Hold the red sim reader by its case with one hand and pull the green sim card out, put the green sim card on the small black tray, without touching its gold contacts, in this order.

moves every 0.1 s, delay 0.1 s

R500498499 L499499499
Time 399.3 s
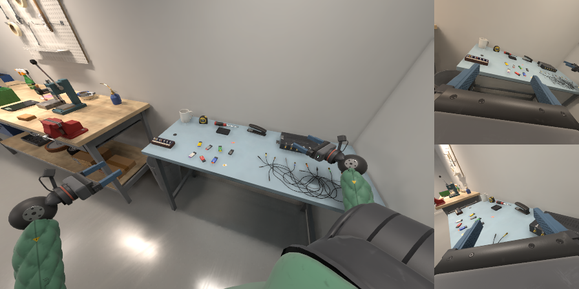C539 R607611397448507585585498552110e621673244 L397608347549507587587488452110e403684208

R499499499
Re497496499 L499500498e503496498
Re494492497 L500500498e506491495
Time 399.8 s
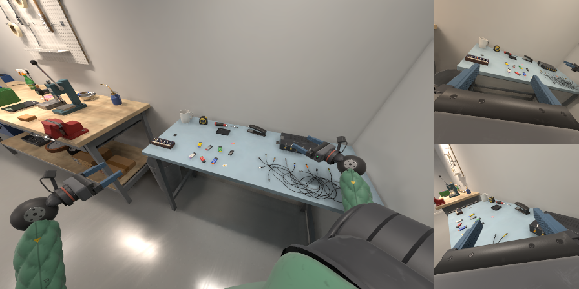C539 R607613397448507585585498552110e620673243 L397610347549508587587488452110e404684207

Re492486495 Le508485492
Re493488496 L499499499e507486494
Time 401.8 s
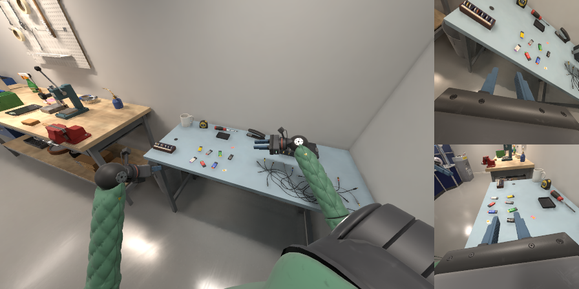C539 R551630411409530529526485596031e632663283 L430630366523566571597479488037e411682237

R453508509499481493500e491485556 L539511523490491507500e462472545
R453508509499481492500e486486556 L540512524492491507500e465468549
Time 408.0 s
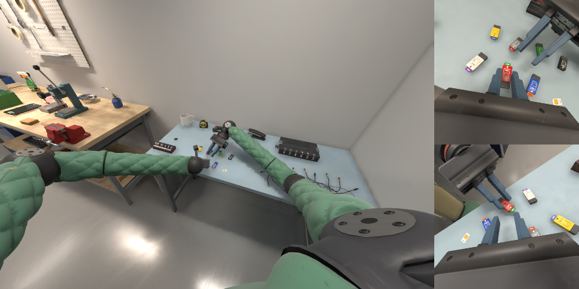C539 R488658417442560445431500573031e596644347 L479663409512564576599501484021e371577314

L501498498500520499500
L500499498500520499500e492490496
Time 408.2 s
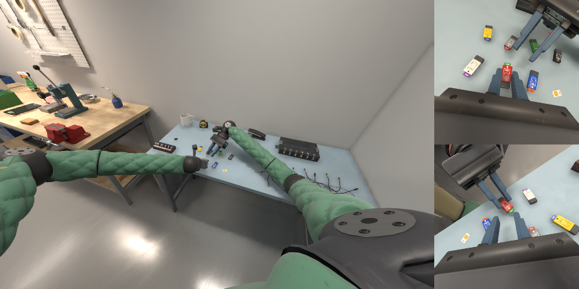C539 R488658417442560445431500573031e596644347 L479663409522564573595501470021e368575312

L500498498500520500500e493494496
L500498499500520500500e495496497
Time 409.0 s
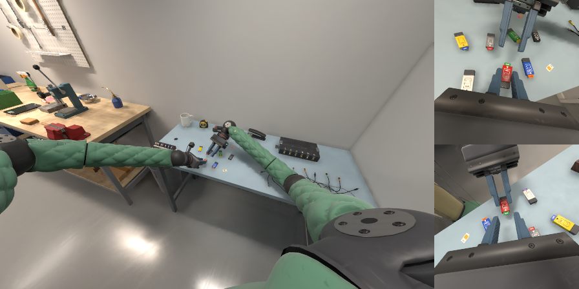C539 R488658417442560445431500573031e596644347 L480663408555564554570501428021e364563311

hold
hold
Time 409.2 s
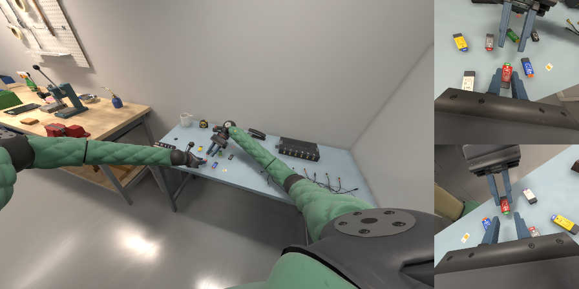C539 R488658417442560445431500573031e596644347 L479663408556564553569501427021e365560311

L500499498
hold
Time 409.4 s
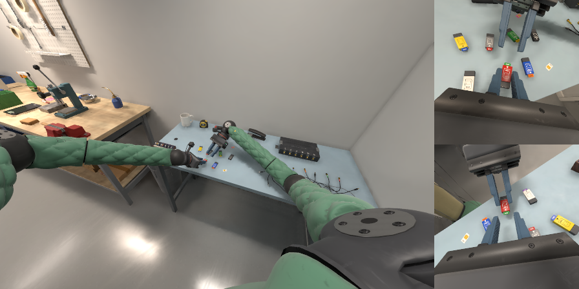C539 R488658417442560445431500573031e596644347 L480663408556564553569500427021e365560311

L501499497
hold
L500499498
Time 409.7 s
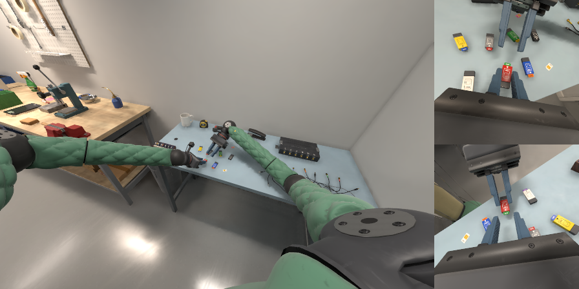C539 R488658417442560445431500573031e596644347 L480663408555564553569500427021e365560311

hold
hold
R495504493
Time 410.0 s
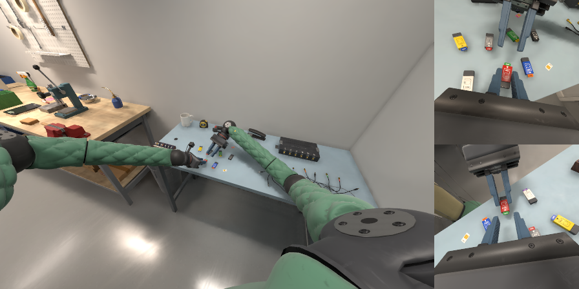C539 R488658417442560445431500573031e596644347 L480663408555564553569500428021e365560311

R490509488
R489510486
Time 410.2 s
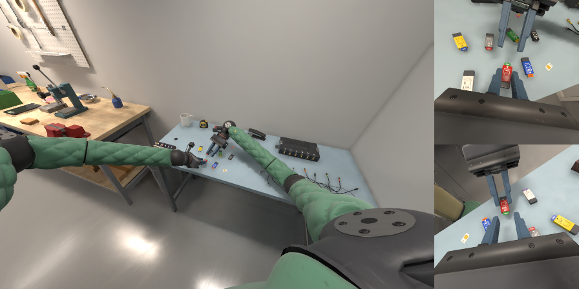C539 R488659417442560445431500573031e596645347 L480663408555564553569500428021e365560311

R491506488
R493503492
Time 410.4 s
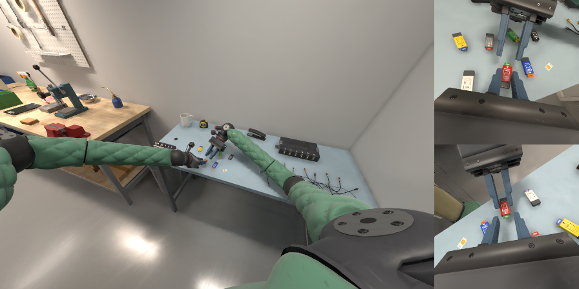C539 R485661414442560445431500573031e595646345 L480663408555564553569500428021e365560311

R495501495
R498499497
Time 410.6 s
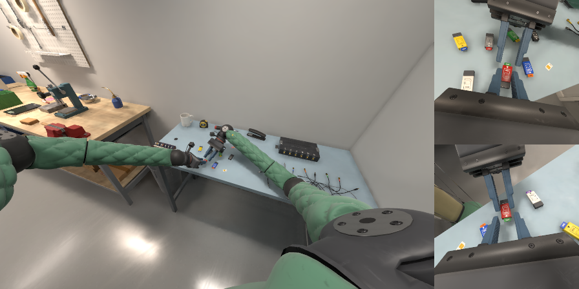C539 R484662412442560445431500573031e595647345 L480663408555564553569500428021e365560311

hold
hold
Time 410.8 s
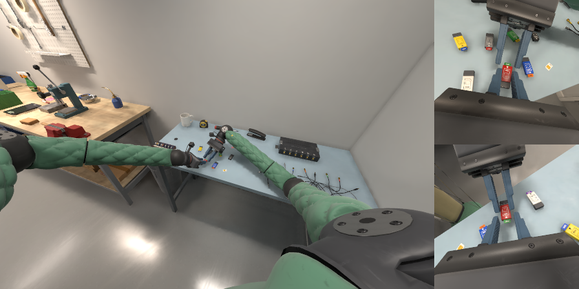C539 R483663412442560445431500573031e595647344 L480663408555564553569500428021e365560312

hold
R500498499500500500481
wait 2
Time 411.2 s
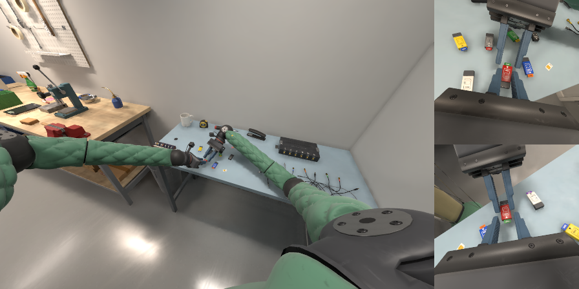C539 R483663412442560445431500573031e595647344 L480663408555564553569500428021e365560311

hold
R499499498500500500496
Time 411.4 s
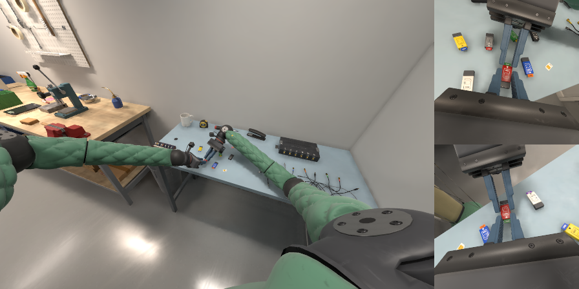C539 R483663412442560445431500573015e595647344 L480663408555564553569501428021e365561311

hold
hold
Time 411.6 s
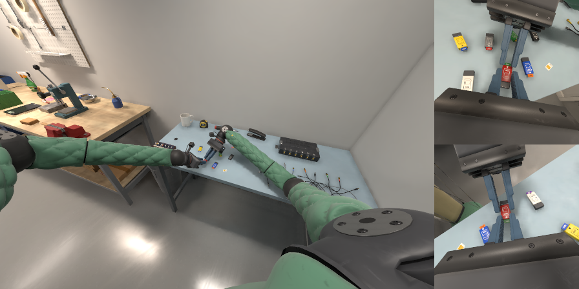C539 R483663412442560445431500573014e595647344 L480663408555564553569500428021e365560311

R500498499
hold
hold
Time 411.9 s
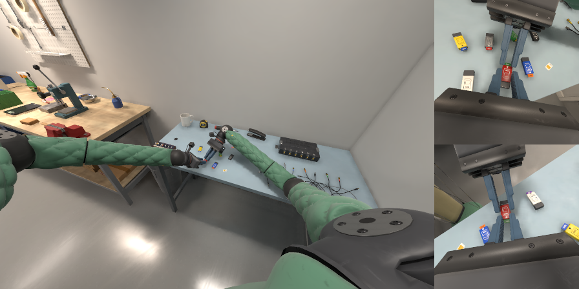C539 R483663412442560445431500573014e595647344 L480663408555564553569500428021e365560312

hold
R501498500
R503498501
R505499503
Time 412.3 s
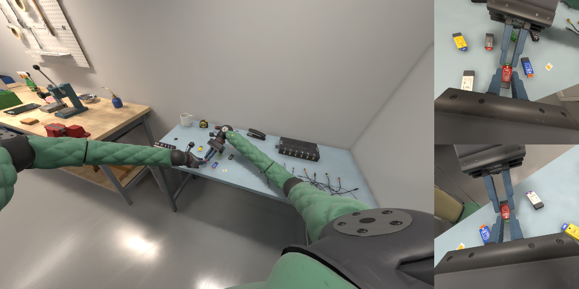C539 R484663412442560445431500573014e595647344 L480663408555564553569500428021e365560312

R506499505
R507498506
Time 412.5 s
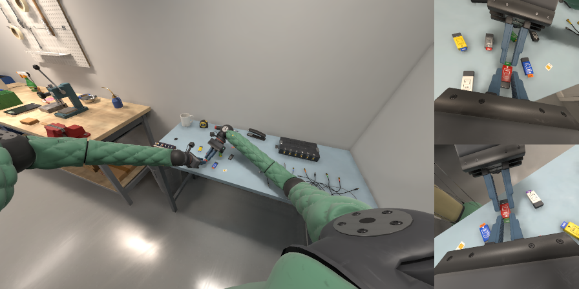C539 R485663413442560445431500573014e595647345 L480663408556564553569500427021e365561312

R507497505 L500498498500499500500
R507497505 L500498498500496500500
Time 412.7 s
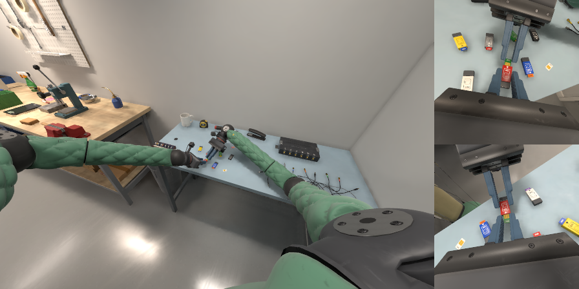C539 R486663414442560445431500573014e596646345 L480663408555564553569500428021e365560312

R506496505 L500499498500492500500
R506494505 L499500498500486500500
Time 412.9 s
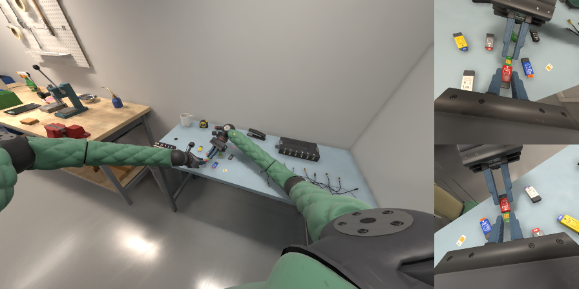C539 R488663415442560445431500573014e596645345 L480663408554564554571500429021e364562311

R505493504 L498499499500482500500
R503494502 L499499499501480500500e500549490
